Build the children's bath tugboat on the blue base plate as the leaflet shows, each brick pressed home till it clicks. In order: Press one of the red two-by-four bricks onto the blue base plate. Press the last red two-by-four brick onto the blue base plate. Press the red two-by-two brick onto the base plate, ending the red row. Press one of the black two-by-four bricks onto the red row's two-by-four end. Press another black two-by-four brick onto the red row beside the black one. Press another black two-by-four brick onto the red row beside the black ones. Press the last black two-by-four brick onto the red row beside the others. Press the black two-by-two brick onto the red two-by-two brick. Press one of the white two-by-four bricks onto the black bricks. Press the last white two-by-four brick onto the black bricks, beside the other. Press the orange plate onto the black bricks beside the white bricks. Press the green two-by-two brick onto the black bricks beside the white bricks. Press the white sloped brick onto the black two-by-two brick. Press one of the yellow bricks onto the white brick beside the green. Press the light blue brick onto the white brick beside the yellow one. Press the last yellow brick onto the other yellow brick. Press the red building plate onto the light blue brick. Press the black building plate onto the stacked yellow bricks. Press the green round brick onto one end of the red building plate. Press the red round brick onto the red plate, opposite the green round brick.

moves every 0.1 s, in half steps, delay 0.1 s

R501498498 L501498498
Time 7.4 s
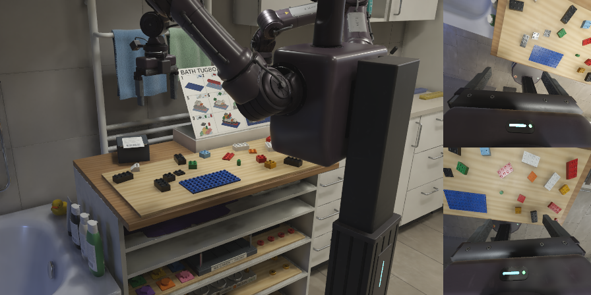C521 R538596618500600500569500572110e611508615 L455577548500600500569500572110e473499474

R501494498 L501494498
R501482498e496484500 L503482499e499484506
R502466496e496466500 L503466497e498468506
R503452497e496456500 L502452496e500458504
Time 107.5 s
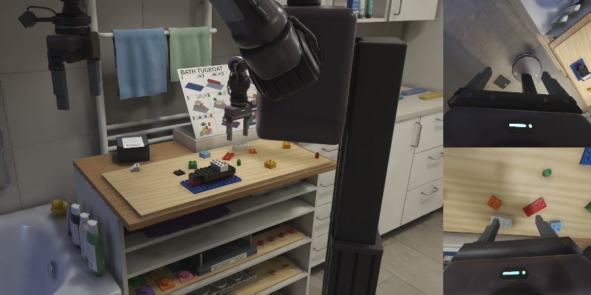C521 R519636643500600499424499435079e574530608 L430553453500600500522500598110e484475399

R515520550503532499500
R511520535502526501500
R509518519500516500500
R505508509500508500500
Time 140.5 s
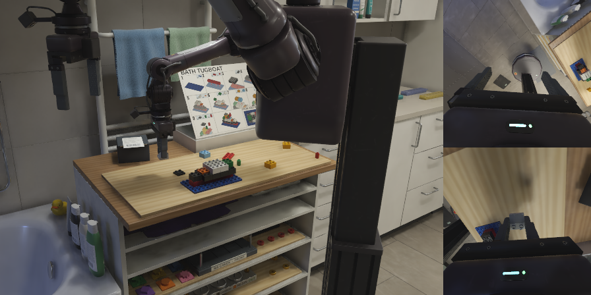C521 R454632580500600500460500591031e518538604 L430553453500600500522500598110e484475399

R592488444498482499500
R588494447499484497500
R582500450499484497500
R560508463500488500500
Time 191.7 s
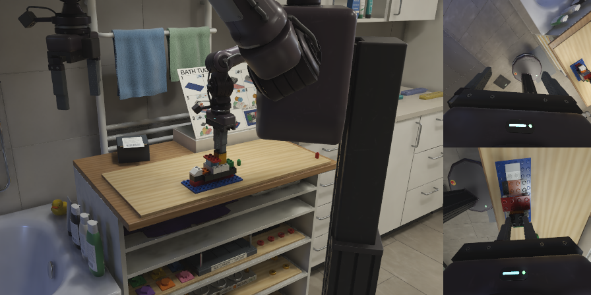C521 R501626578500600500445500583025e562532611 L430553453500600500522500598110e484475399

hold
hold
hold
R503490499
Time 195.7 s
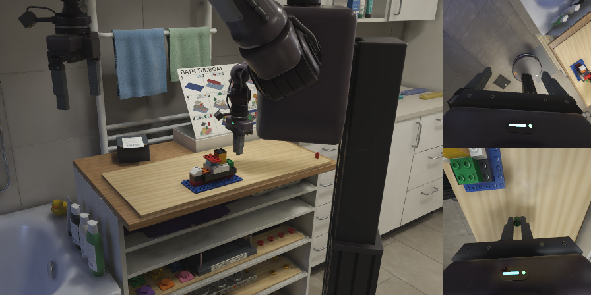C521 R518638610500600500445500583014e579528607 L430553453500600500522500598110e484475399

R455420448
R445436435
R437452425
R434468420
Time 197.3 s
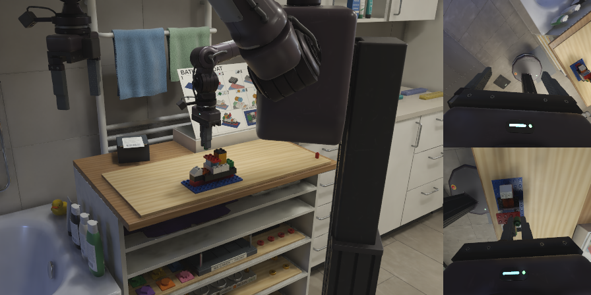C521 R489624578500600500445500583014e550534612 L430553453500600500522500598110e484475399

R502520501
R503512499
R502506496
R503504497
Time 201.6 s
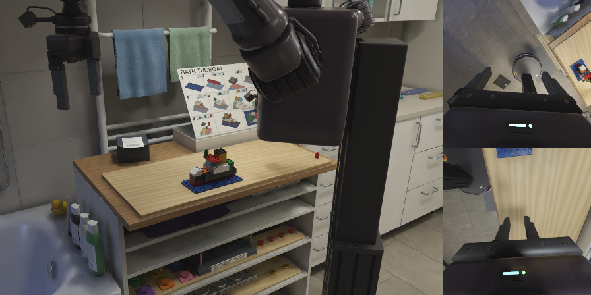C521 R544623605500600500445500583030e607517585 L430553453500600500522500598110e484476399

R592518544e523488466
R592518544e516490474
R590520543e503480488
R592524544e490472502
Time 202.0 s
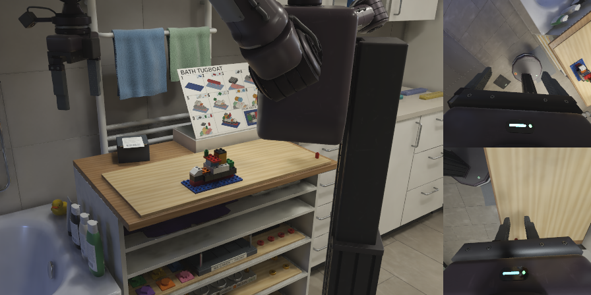C521 R566627616500600500444500583030e613515577 L430553453500600500522500598110e483475399

R590528543e480470517
R588530542e483488519
R581534539
R570540534
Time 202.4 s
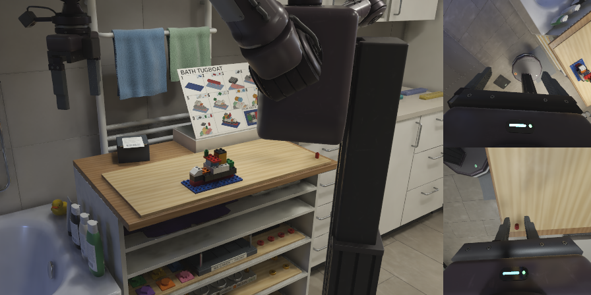C521 R586634626500600499444500583030e610510580 L430553453500600500522500598110e483475399

R550536521
R526530511
R510516502
R503504499
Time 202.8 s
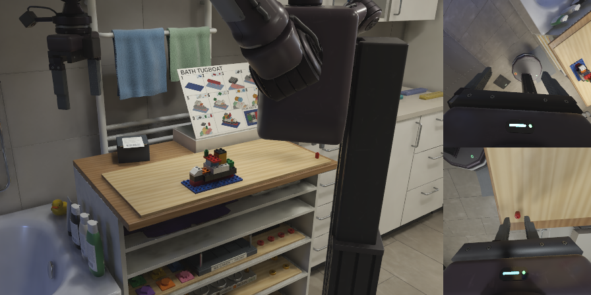C521 R597642632500600500444500583030e608515584 L430553453500600500522500598110e483475399

hold
hold
R503516497
R503532497
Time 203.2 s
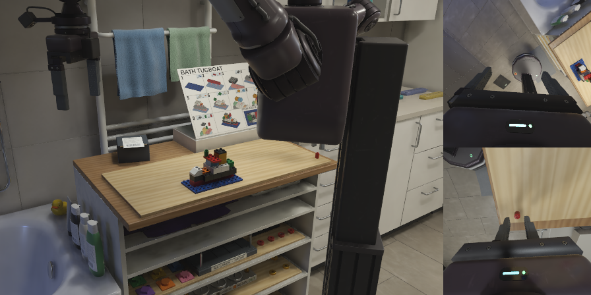C521 R597643632500600500444500583030e608516584 L430553453500600500522500598110e483475399

R501538498
R501534498
R501520498
hold
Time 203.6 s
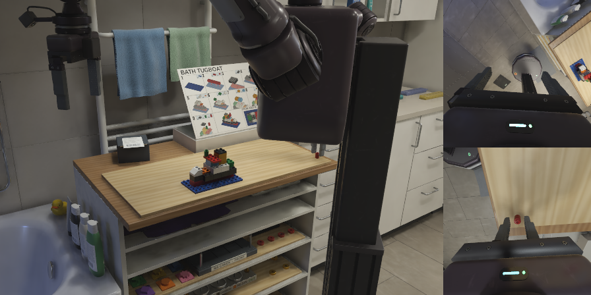C521 R598650632500600500444500583030e607521587 L430553453500600500522500598110e483475399

R502498496
hold
R501498498500500500470
hold
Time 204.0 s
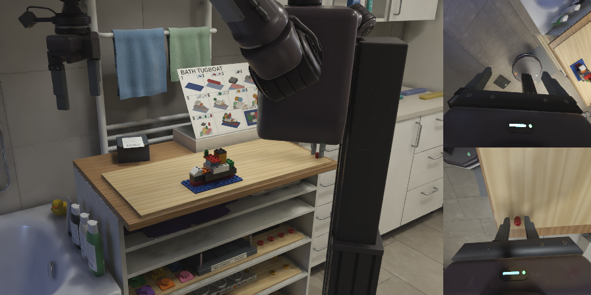C521 R597651632500600500445500583030e607521587 L430553453500600500522500598110e483475399

hold
hold
hold
hold
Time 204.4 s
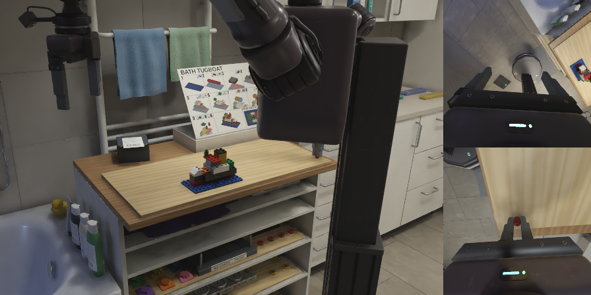C521 R597651632500600500444500583014e606521587 L430553453500600500522500598110e483475399

R503496497
R502482496
R498464495
R480446485e512464477
R460434472e515460470
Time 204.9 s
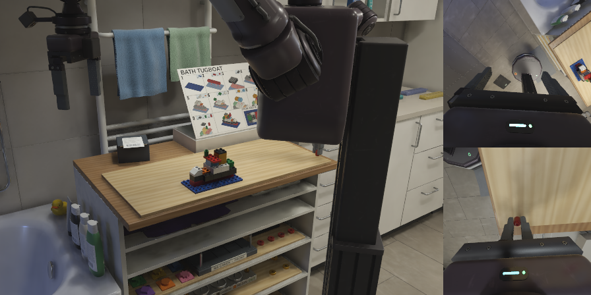C521 R597647632500600500445500583014e607518586 L430553453500600500522500598110e483475399

R443438460
R429446452
R421456446
R417462445
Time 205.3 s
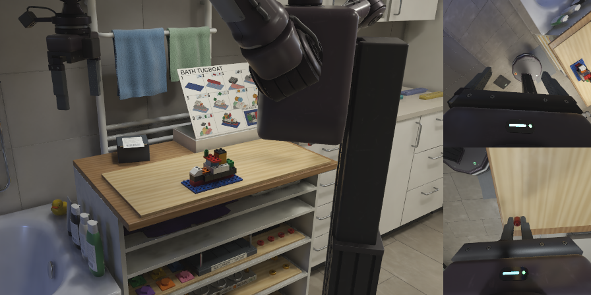C521 R585634624500600500445500583014e610510579 L430553453500600500522500598110e483475399

R417468445
R416472442e498502504
R416474442e495510511
R416476442e489512521
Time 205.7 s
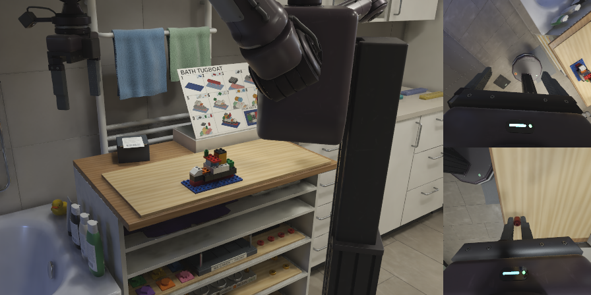C521 R566627613500600500445500583014e610507578 L430553453500600500522500598110e483475399

R414478441e479516533
R413480443e473520543
R413484443e463526551
R412484442e452532560
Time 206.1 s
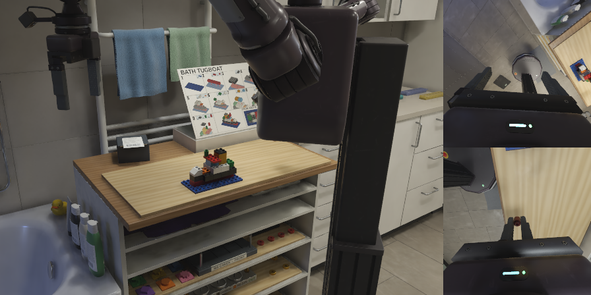C521 R547622600500600500445500583014e606511584 L430553453500600500522500598110e483475399

R414486441
R414488441
R414490441
R412490441
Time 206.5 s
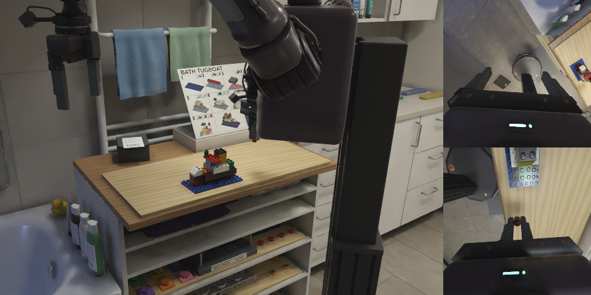C521 R528619588500600500444500583014e593518598 L430553453500600500522500598110e483475399

R412494441
R414496441
R418500443
R426506449
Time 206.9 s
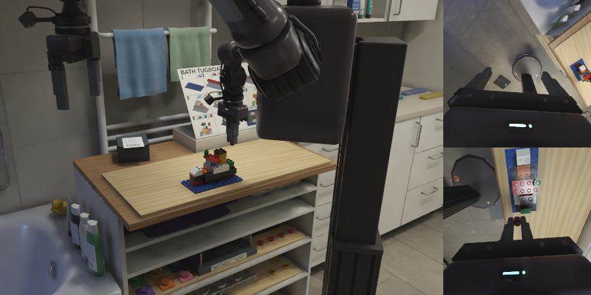C521 R508618576500600500444500583014e569528610 L430553453500600500522500598110e483475399

R449514463
R473518477
R490512489
hold
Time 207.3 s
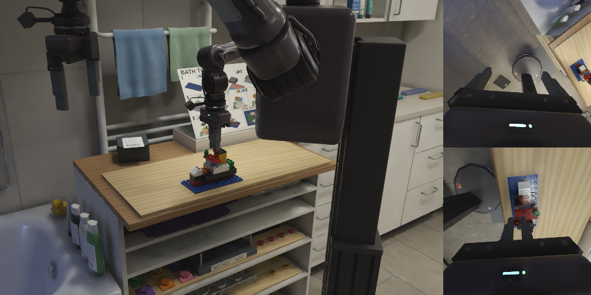C521 R496621568500600500445500583014e552536612 L430553453500600500522500598110e484475399

hold
hold
R503512499
R503524497
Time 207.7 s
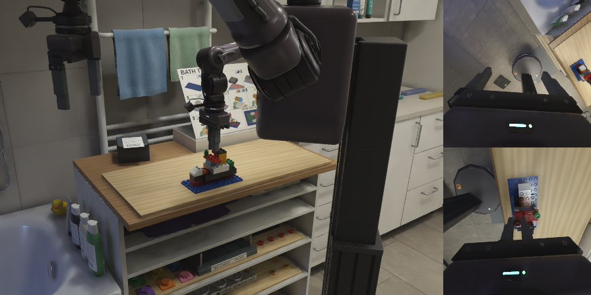C521 R496622567500600500445500583014e551536612 L430553453500600500522500598110e484475399

R505524498
R503518499
R503512499
R502508496
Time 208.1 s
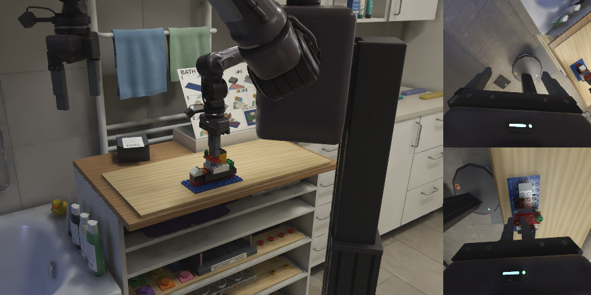C521 R496627567500600500445500583014e551537612 L430553453500600500522500598110e484475399

R499504497
hold
R500502500
R503502503
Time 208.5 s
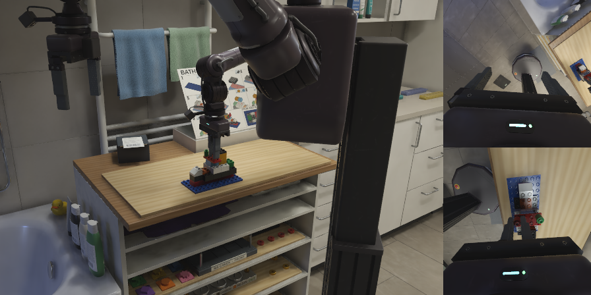C521 R496628567500600500445500583014e550538612 L430553453500600500522500598110e484475399

R499502502
R496502500
R497502501
R503500503
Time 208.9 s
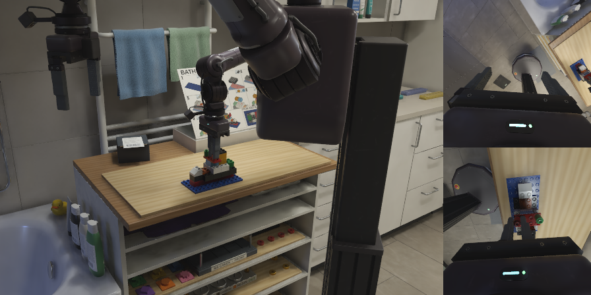C521 R496628568500600500444500583014e550538612 L430553453500600500522500598110e484475399

R503504503
R503508499
R503510499
R504508502
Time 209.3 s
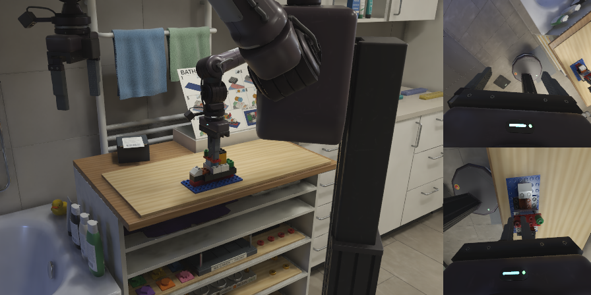C521 R496629568500600500444500583014e550538612 L430553453500600500522500598110e484475399

R504504502
R503500499
hold
hold
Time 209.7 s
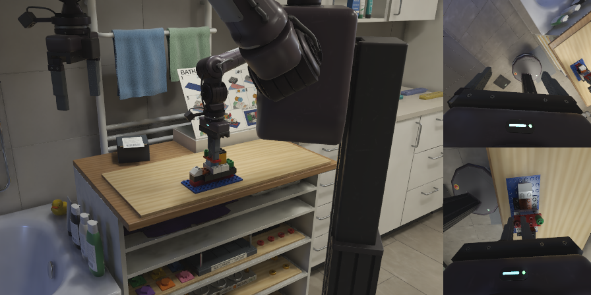C521 R496629568500600500445500583014e550538612 L430553453500600500522500598110e483475399

hold
hold
R503500499502500501522
hold
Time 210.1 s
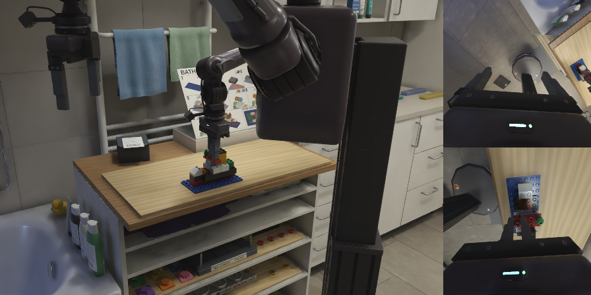C521 R496629568500600500444500583014e550538612 L430553453500600500522500598110e484475399

hold
hold
hold
hold
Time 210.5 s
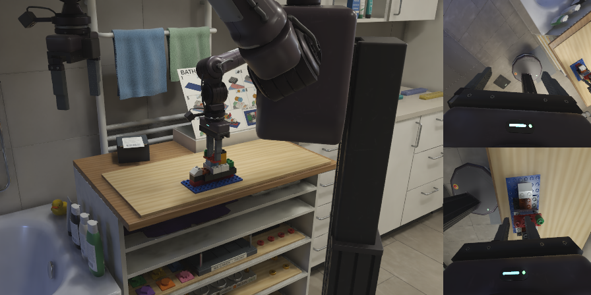C521 R496629568500600500444500583037e550538612 L430553453500600500522500598110e484475399

R501496498
R501484498
R503468499
R510450502
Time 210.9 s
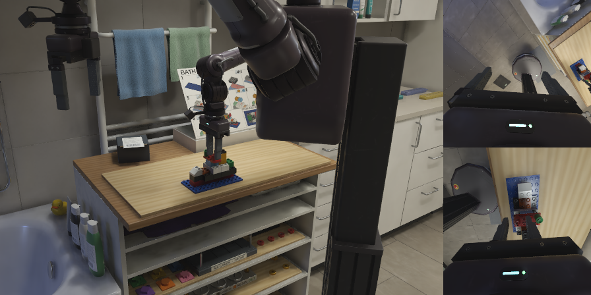C521 R496627568500600500445499583036e550538612 L430553453500600500522500598110e484475399

R518440508
R539454521
R557478533
R565492541
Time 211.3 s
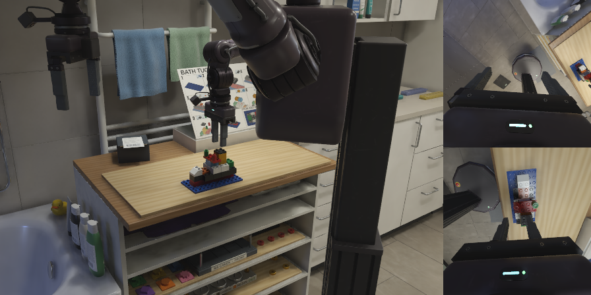C521 R502617571500600501444499583036e558533612 L430553453500600500522500598110e484475399

R561498539e580472482
R548500529e563482481
R533498519
R518498508
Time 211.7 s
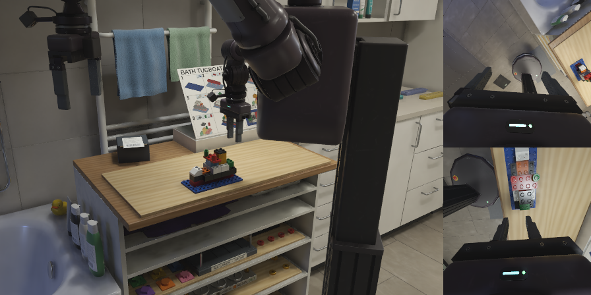C521 R513616579499600500444499583036e576526608 L431553453500600500522500598110e484475399

hold
hold
hold
hold
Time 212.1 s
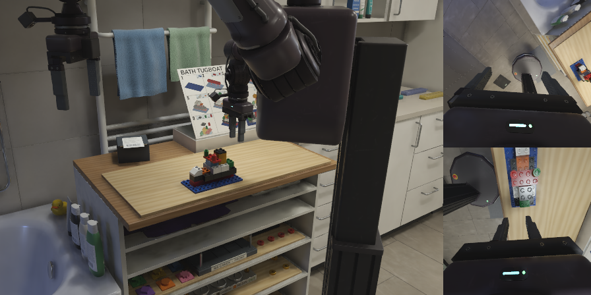C521 R515616580500600500444500583036e579525606 L430553453500600500522500598110e484475399

hold
hold
hold
hold
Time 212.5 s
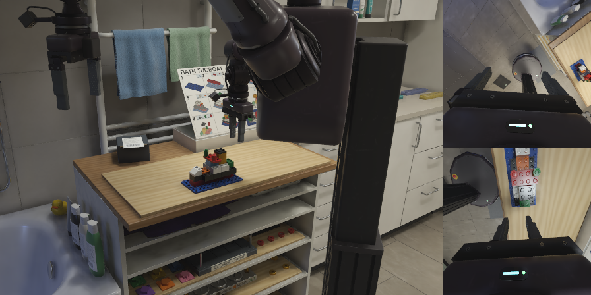C521 R515616580500600500444499583036e579525606 L430553453500600500522500598110e484475399

hold
hold
hold
hold
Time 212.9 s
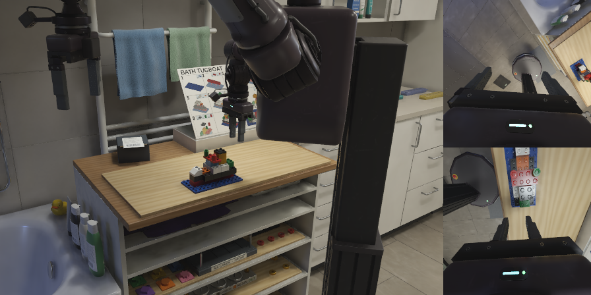C521 R515616580500600500444500583036e579525606 L430553453500600500522500598110e484475399

done
